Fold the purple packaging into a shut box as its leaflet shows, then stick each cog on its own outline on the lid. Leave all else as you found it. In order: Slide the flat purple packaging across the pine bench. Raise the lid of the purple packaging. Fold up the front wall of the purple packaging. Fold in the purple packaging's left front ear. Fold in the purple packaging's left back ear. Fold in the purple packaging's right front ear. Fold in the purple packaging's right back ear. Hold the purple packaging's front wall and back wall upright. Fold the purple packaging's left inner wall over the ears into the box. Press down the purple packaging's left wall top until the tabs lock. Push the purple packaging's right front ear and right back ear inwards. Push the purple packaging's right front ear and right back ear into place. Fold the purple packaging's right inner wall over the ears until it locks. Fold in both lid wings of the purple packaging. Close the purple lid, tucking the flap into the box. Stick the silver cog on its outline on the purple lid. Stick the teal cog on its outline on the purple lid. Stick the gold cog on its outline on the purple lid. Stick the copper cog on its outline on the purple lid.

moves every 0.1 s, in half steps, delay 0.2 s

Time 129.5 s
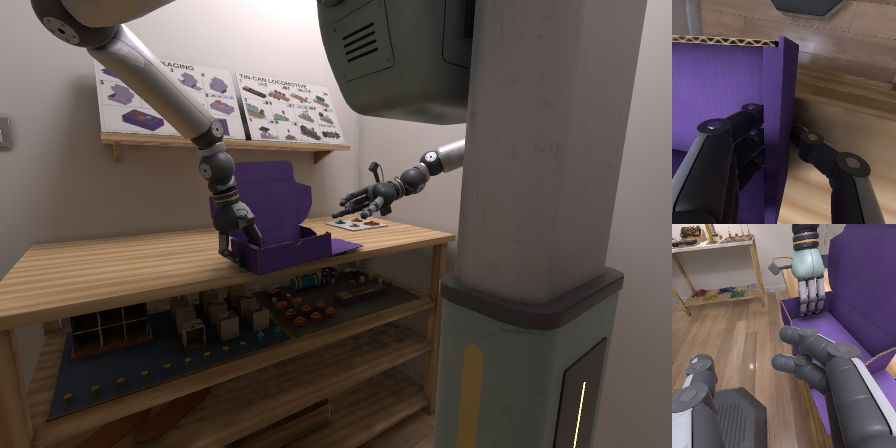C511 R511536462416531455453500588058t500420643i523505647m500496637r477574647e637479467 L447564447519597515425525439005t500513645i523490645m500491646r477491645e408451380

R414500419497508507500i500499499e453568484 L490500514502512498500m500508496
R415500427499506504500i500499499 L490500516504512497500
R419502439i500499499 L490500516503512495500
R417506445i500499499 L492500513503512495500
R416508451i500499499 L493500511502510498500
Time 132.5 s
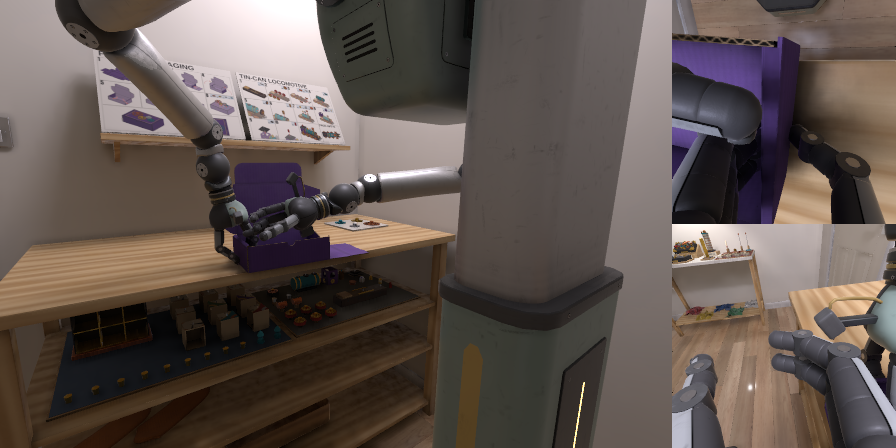C511 R460541426415524453452500588058t500420643i523496638m500496637r477574647e597512459 L443565453520597511415523452005t500512645i523490645m500490646r477490645e412450386

R502512498 L498502498498500502500
R500512498
R500512498
R500512498
R502514498r500501499
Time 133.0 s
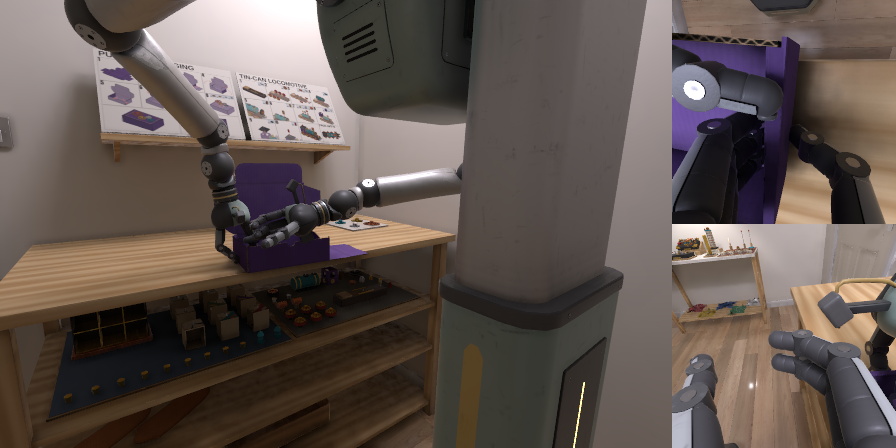C511 R460545426416525452451500587058t500420643i523496638m500496637r477574647e596513459 L443565453517598509415519452004t500512645i523490645m500490646r477490645e413449389

R502516498r500502499
R502518500r500501500
R502518500
hold
hold
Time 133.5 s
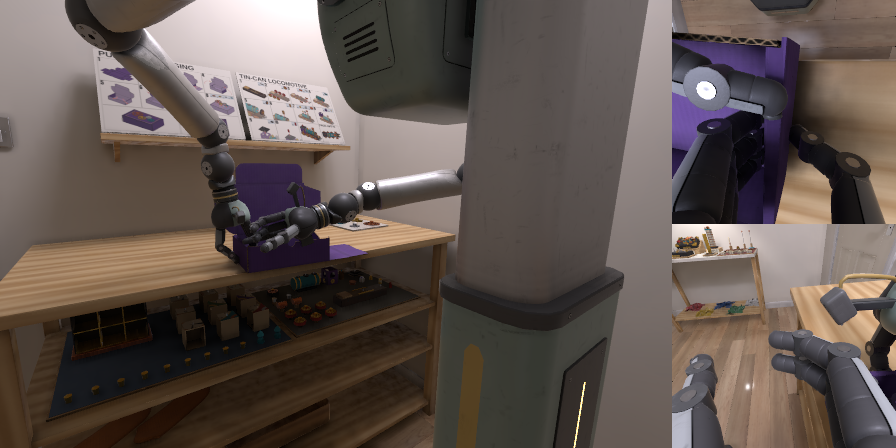C511 R459547426415524453451497587058t500420643i523496638m500496637r477575647e595513459 L443565453516598509415519452004t500512645i523490645m500490646r477490645e413450389

R502518502
R502522502
R502524500
R502528500
R502530502
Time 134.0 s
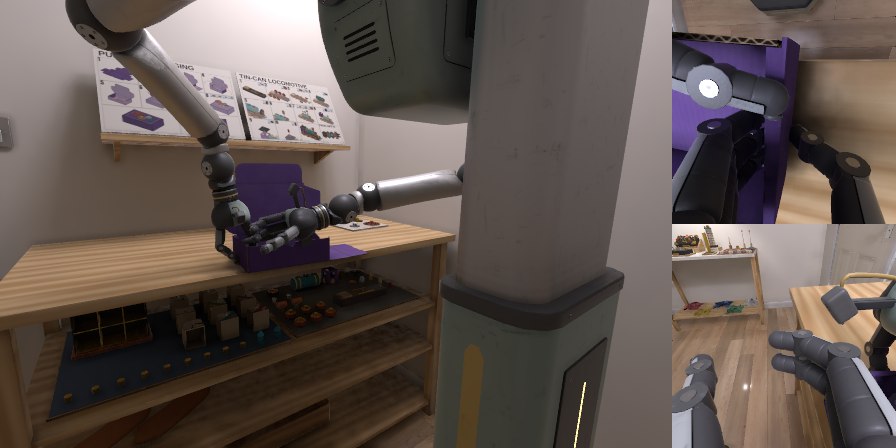C511 R459547426415523453451495587058t500420643i523496638m500496637r477575647e595513458 L443565453516598509415519452004t500512645i523490645m500490646r477490645e413450389

R504532501491500491500
R504534501
R506534501
R507534503
hold
